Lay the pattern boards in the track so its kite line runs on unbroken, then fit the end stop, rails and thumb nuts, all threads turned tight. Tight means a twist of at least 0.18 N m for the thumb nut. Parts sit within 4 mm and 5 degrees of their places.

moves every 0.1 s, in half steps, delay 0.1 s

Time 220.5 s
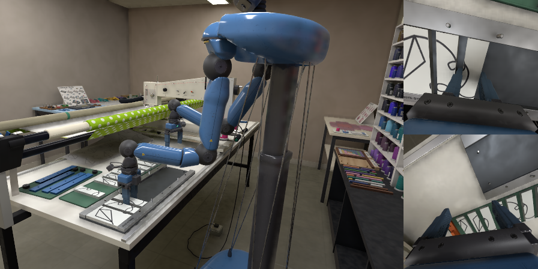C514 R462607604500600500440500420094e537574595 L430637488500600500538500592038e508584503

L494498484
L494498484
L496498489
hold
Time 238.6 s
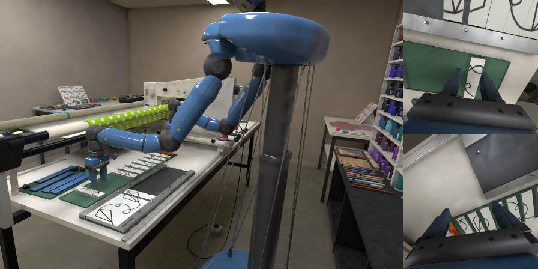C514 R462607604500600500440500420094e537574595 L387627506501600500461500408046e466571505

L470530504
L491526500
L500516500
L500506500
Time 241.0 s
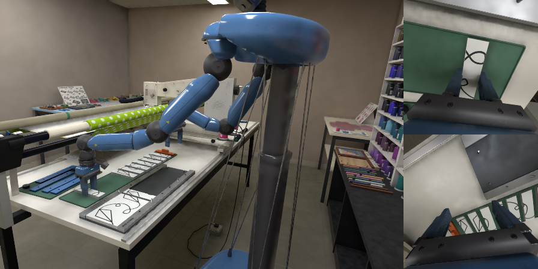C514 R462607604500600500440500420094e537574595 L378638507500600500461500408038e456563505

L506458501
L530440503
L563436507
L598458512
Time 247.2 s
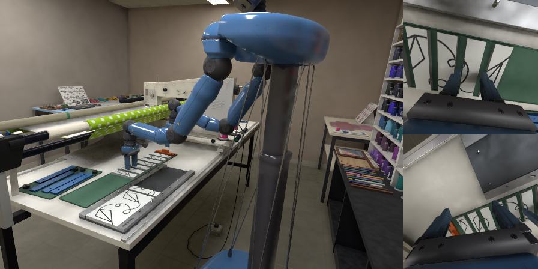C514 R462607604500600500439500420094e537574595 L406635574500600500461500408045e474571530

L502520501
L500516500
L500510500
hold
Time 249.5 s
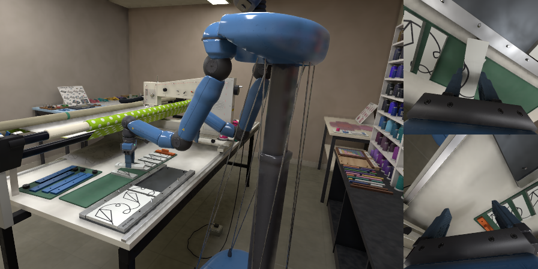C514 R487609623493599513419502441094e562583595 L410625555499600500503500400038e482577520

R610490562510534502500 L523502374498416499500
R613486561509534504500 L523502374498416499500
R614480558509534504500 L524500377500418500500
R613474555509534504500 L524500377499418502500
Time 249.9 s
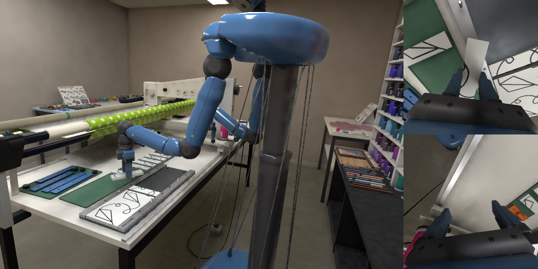C514 R512606636494597522407503464094e579584591 L415626527500600500562500422038e491581510

R612468552511532505500 L523502374497416501500
R612466554511532505500 L523502374498416499500
R608464557508532506500 L522502376498418499500
R606462560509532509500 L521502375498418499500
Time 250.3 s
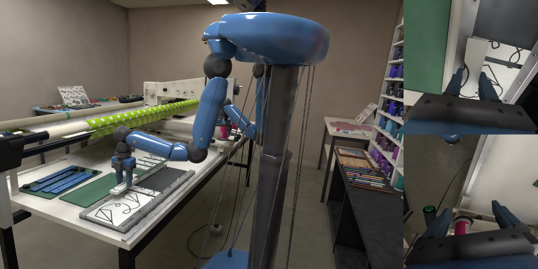C514 R537600648496595530401499488094e589584582 L420626499500600500597500475038e498583503

R603464568511532510500 L523502374498418499500
R597466576508532510500 L523502374498418499500
R589472588508534512500 L523500374498416499500
R577480600508536512500 L521500375498416499500
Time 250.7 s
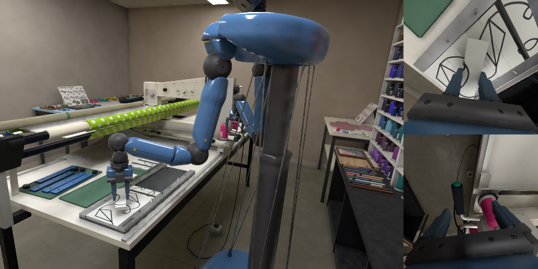C514 R560592662496593537401491512094e584584580 L425626472501600500593499537038e499583498

R559492607506534511500 L521500375497418501500
R541502603504530511500 L522500376497418501500
R526504578503524508500 L522500380500422500500
R514502551503516503500 L518500389500430500500
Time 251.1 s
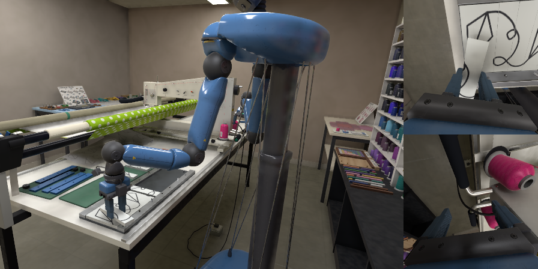C514 R573590684497591541409481536094e580584596 L430626444500600500553499585038e494581490

R506500525 L512500417498448499500
R501498507502502501500 L508500449498468499500
L505500476497484501500
hold
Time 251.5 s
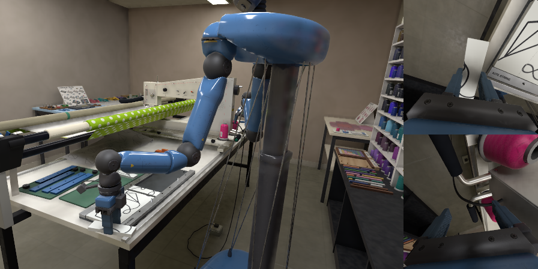C514 R575590690498591542412479542094e580584601 L433627426501600501515499599038e490578481

R501502503 L499498502500500500500
hold
hold
B502494497
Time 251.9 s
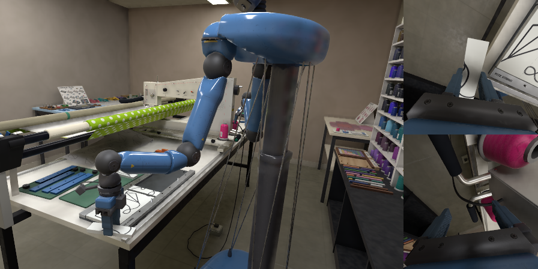C514 R575590691498591542412478542094e580584601 L433626425500600500512500599038e490578480

B505484491
B507471485
B509460480
B512451475
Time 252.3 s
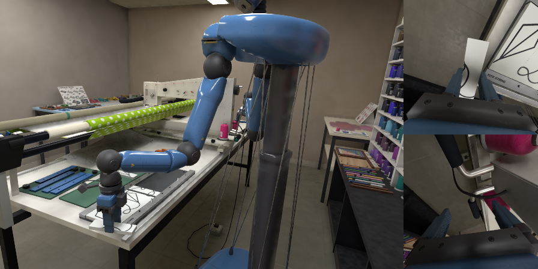C514 R581589695500590543413478544094e584584607 L432628433501600501515499599038e491578488

B514445471
L503496503 B514441469
B514440468
B514440468
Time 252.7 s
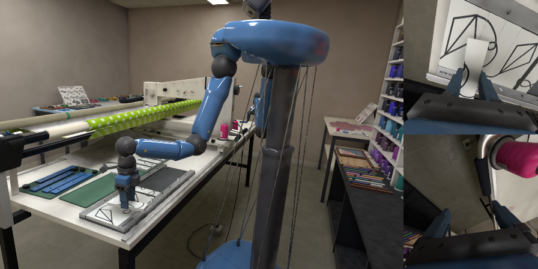C514 R606590717503591542417479552094e600584627 L435626469500600500524500597038e498578517

B513443469
B512448472
B511455476
B509463480
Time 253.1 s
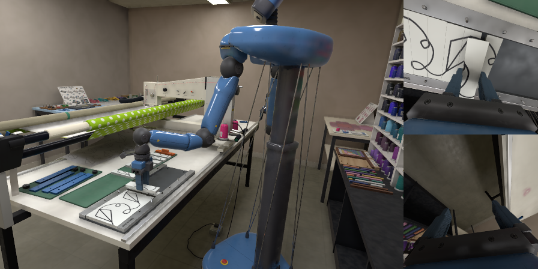C514 R637591738507591542423478560094e624584651 L442626509500600500534500594038e510578553

B506474485
B504485492
hold
hold
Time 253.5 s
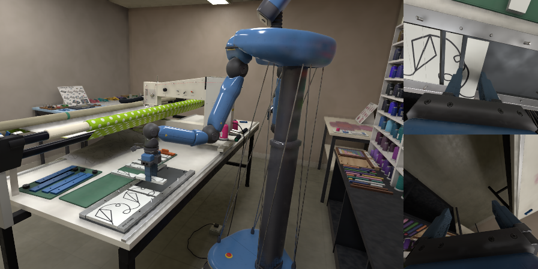C514 R649591745508591541425478563094e630584656 L445626524500600500537500593038e514578562

hold
hold
hold
hold
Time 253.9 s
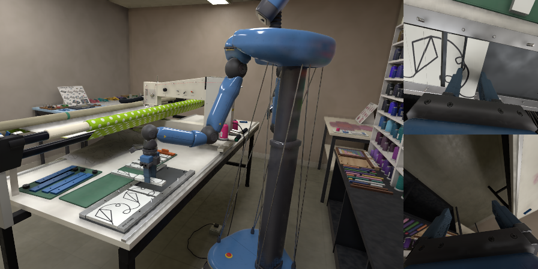C514 R648590743509590542425478563094e630584656 L444627522500600501537499593038e513578562

hold
hold
hold
hold
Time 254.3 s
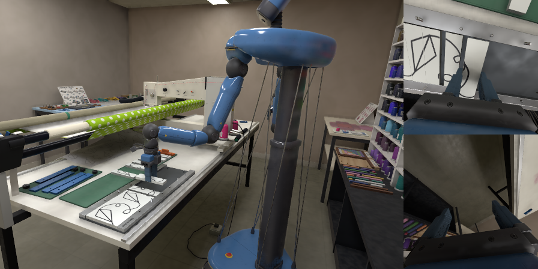C514 R649590744509591541425478563094e630584656 L445626523500600500537500593038e514578562

L499512502
L499522506500502500500
L501522507
L501520503
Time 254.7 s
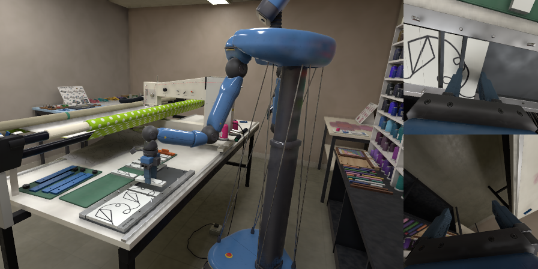C514 R648590744509591542425478563094e630584656 L444629523500600500538499593038e514578562

L500514500
hold
hold
L500500500
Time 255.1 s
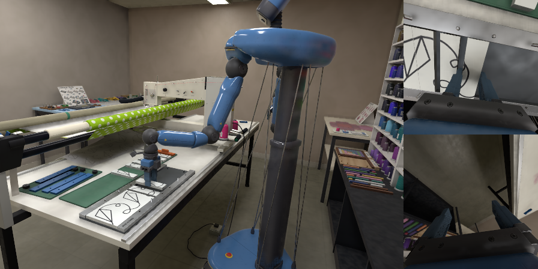C514 R648590744509591541425478563094e630584656 L444633524500600500538500593038e514578562

hold
hold
hold
hold
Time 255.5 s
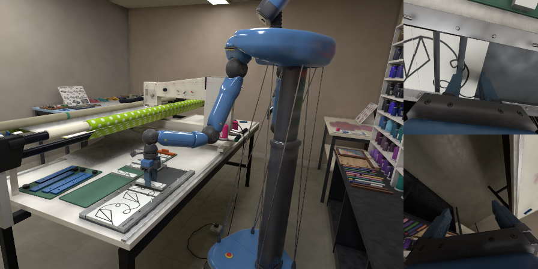C514 R648590744509591541425478563094e630584656 L444633524500600500538500593038e514578562

hold
hold
L502498501
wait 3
L503502499
L503504499
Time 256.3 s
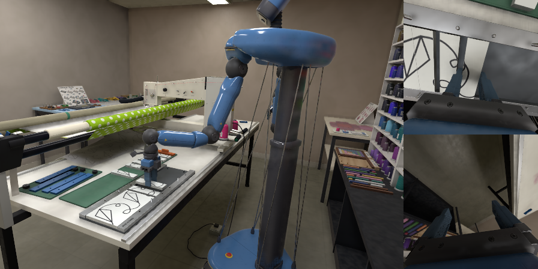C514 R649590744509591541425478563094e630584656 L445633524500600500538500593038e514578563

L502506501
L500508500
L500514500
L500518500
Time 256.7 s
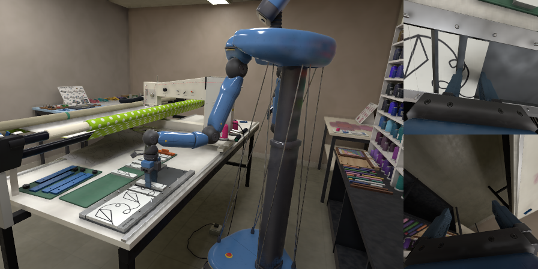C514 R649590744509591541425478563094e630584656 L445635524500600500538500593038e514578563

L498512495
L495502487
L494500484
L495500487
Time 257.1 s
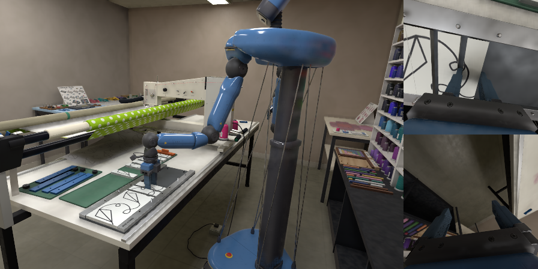C514 R649590744509591541425478563094e630584656 L444637522500600500538500593038e514578562

L497500492
hold
hold
L500500500499502502510
L500500500500502500504
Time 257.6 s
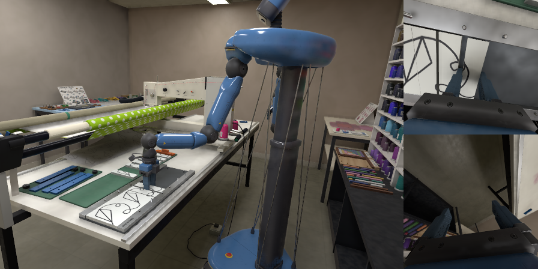C514 R649590744509591541425478563094e630584656 L444637520500600500538500593038e512577561

L500500500500500500500
hold
L500498500
L500482500
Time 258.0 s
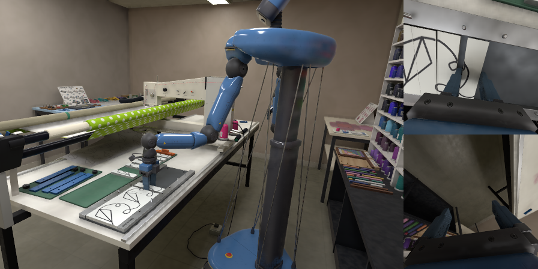C514 R649590744509591541425478563094e630584656 L444637520500600500538500592042e512577561

L496464505500500500504
L474454523
L448454546
L428472566
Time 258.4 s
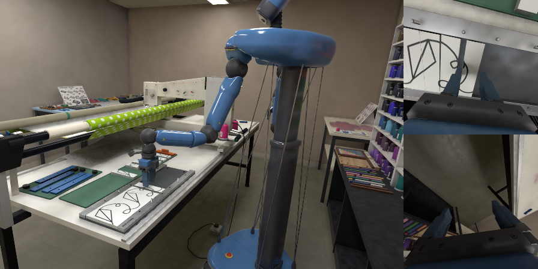C514 R649590744509591542425478563094e630584656 L441630523500600500538500592044e511577561

L415492578
L414500581
L414500581
L414498581
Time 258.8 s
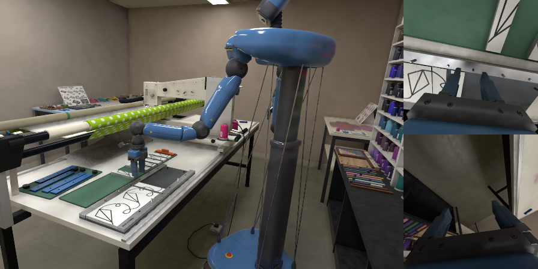C514 R648590744509591541425478563094e630584656 L424627539501600500538500592046e499572564

L415500578499502502500
L428510566
L445520552
L468528531
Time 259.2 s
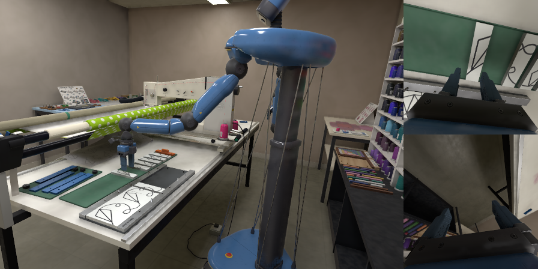C514 R649590744509591541425478563094e630584656 L406628556500600499539501592046e484562569

L485528513
L495520502
L499510497
hold
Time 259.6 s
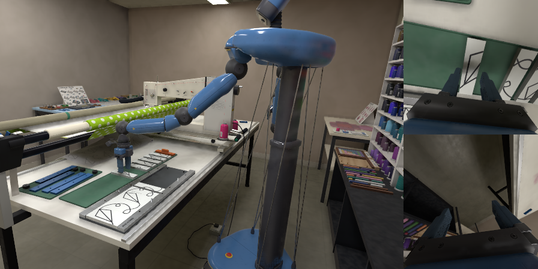C514 R648590744509591541425478563094e630584656 L401634561500600499539500592046e478557571

hold
hold
L508504497
L514506493
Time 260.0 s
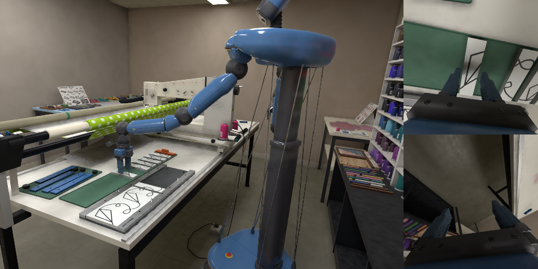C514 R649590744509591541425478563094e630584656 L401634560500600499539501592046e479557570

L516506490
L512506492502500501500
L508510497
L503512499
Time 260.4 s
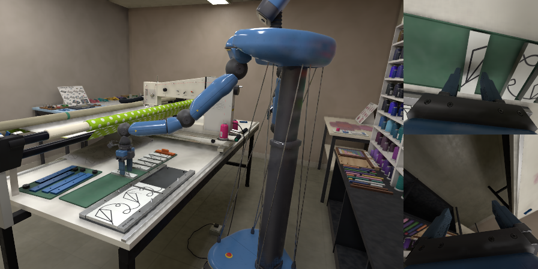C514 R649590744509591541425478563094e630584656 L404635559500600500539500592046e482560570

L500512500
L500512500
hold
hold
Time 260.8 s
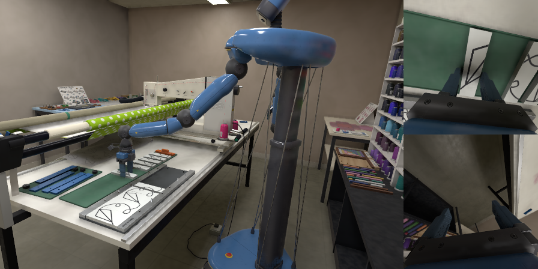C514 R648590744509591541425478563094e630584656 L404638559500600500539500592046e481559570

L500500500500500500485
hold
hold
hold
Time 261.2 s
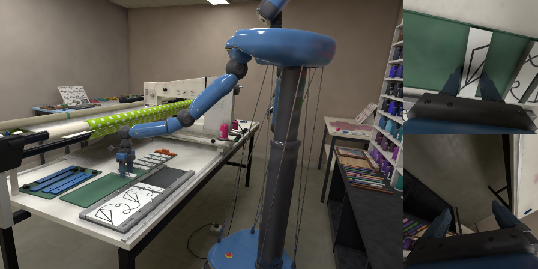C514 R649590744509591541425478563094e630584656 L404639559500600500539500592044e481559570

hold
hold
L500500500500500500492
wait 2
L500482500
L503460497
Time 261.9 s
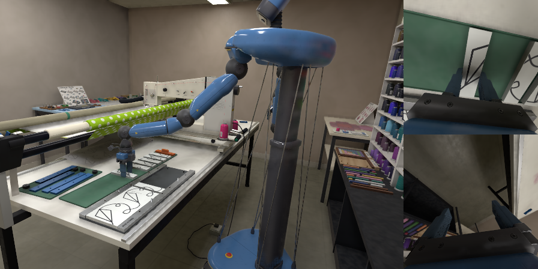C514 R648590744509591541425478563094e630584656 L404638559500600500539500592038e481559570

L521440488
L542434476
L573458461
L595488447
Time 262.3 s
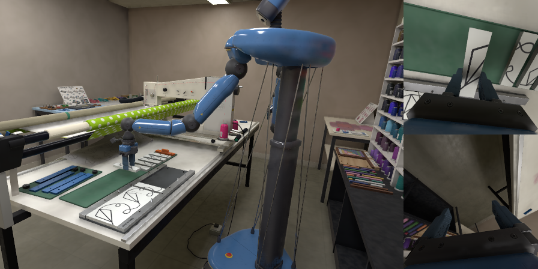C514 R648590744509591541425479563094e630584656 L411626555499600500539500592038e488565569

L606502439
L606504439
L607504441
L603506444499498497500
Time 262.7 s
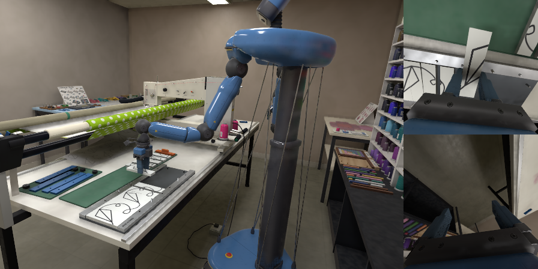C514 R649590744509591542425478563094e630584656 L433626542499600500539500592038e507576567

L589512451
L569518461
L540524476500500500500
L516526490
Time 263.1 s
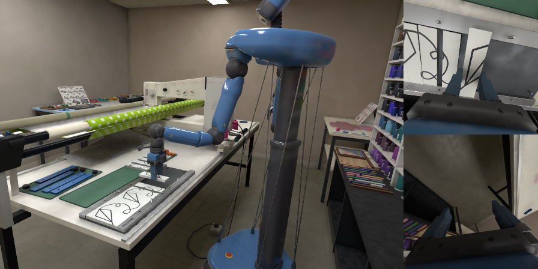C514 R649590744509591541425478563094e630584656 L451629532500600500538500592038e521581568

L503520497
L502510501
hold
hold
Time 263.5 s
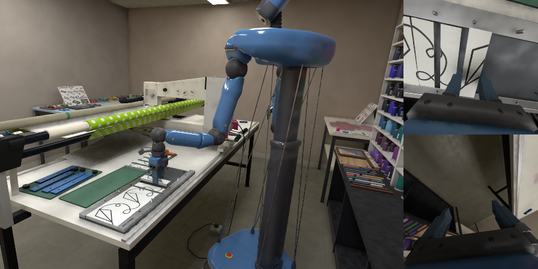C514 R648590744509591541425478563094e630584656 L452633531500600500538500592038e523581568

hold
L500502500
L502504501
L502506501
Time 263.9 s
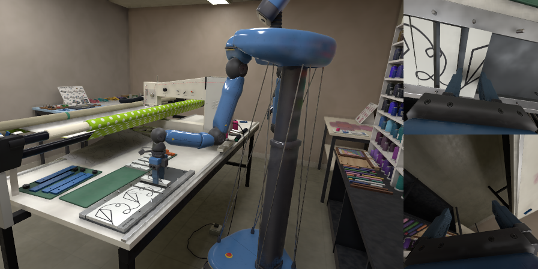C514 R649590744509591541425478563094e630584656 L452633531500600500538500592038e523581568

L500510500
L500516500
L501518498
L499512493
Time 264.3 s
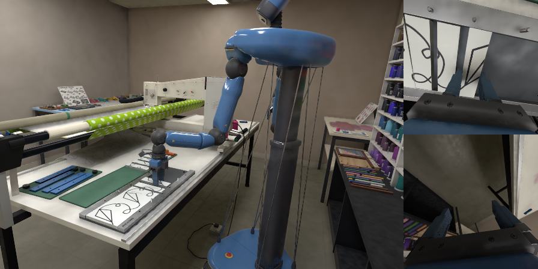C514 R649590744509591541425478563094e630584656 L452637531500600500538500592038e523582568

L495502487
L492500483
L492500483
hold
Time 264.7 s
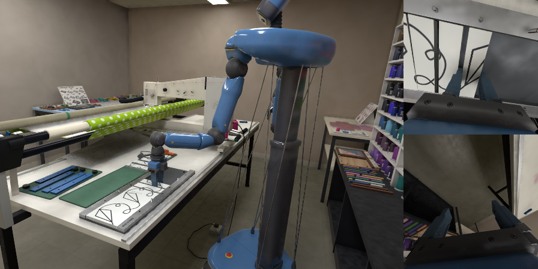C514 R649590744509591541425478563094e630584656 L451637529500600500538500592038e522581567

hold
hold
L501500498500498500510
L500500500500498500504
L500500500500500500500
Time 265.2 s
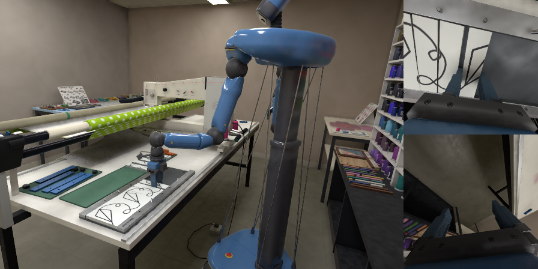C514 R649590744509591541425478563094e630584656 L451637528500600500538500593038e521581566

hold
hold
hold
L500488500
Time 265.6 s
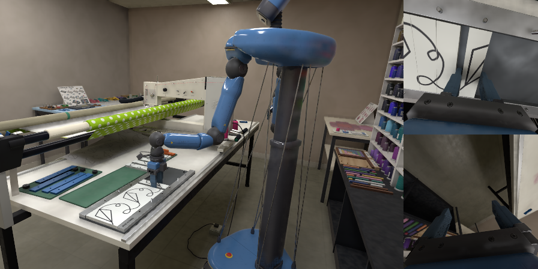C514 R648590744509591541425478563094e630584656 L451637528500600500538500593042e521581566

L500468500
L490456522500500500504
L473454558
L459466589
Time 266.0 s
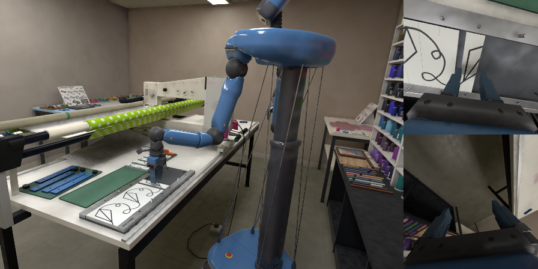C514 R649590744509591542425478563094e630584656 L449630531500600500538500593042e520581567

L450484607500502500500
L447496614
L447500614
L447500614
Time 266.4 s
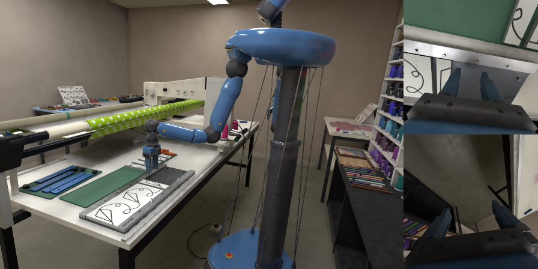C514 R648590744509591541425479563094e630584656 L438627555500600500539500592046e516580572

L447500614
L445500613
L447500614502502501500
L450504607
